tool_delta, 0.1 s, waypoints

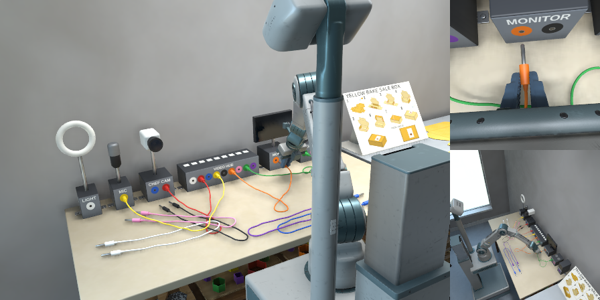R 210 651 1528, -22 86 46, 91 0 42, 12. Base. Camera 703, -2 35 94, 100 6 0

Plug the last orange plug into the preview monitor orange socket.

R504500501499499501488 B500500500
